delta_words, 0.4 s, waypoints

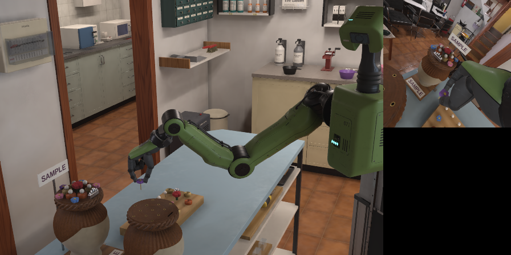R -185 653 1360, -4 100 -1, -99 -4 13, 8, tips 17 31 124, 17 62 126, 6 45 63, -10 43 56. Base. Camera 1734, -1 33 94, 100 3 0

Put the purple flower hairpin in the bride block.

R right 3 up 46 near 103 tipaway 1 ccw 18 close 8t503527489i503472488m500500500r500500500 B500500500
